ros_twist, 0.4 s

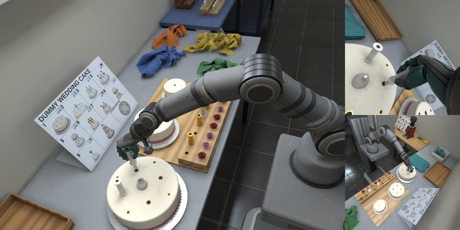R 612 163 182, 1 0 -100, 95 30 1, 10, tips 13 28 104, 20 50 105, 5 51 105. Base. Camera 183 552 902, 37 -60 -71, -90 -42 -11

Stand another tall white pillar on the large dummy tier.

twist: {linear: {x: -0.006, y: 0.000, z: -0.017}, angular: {x: 0.07, y: -0.06, z: 0.00}}
gripper: {position: 0.000}
thumb: {thumb_x: 0.000, thumb_y: 0.000, thumb_z: 0.000}
index: {index_x: 0.000, index_y: 0.000, index_z: 0.000}
middle: {middle_x: 0.000, middle_y: 0.000, middle_z: 0.000}
cmd_vel: {linear: {x: 0.000, y: 0.000}, angular: {z: 0.000}}
